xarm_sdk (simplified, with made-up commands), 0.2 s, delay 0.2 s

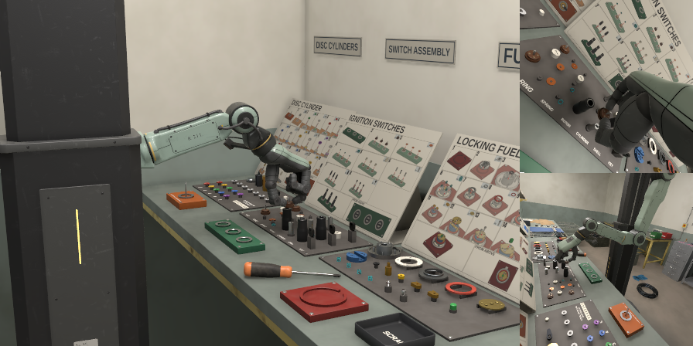R 60 -529 897, -20 -5 -98, 23 -97 0, 10, tips 23 36 129, 24 74 131, 8 54 76, -14 51 67. Base. Camera -1456 63 1347, 92 -31 -22, -32 -95 -1
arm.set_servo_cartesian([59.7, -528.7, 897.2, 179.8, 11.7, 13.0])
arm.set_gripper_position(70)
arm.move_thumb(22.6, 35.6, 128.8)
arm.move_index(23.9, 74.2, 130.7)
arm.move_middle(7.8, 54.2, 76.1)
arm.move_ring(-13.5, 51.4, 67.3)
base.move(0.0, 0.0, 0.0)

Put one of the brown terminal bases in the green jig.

arm.set_servo_cartesian([35.8, -465.1, 897.6, 180.3, 12.2, -2.4])
arm.set_gripper_position(0)
arm.move_thumb(22.6, 40.5, 126.4)
arm.move_index(25.1, 67.5, 127.5)
arm.move_middle(7.8, 54.3, 76.1)
arm.move_ring(-13.5, 51.4, 67.2)
base.move(0.2, 0.0, 0.0)
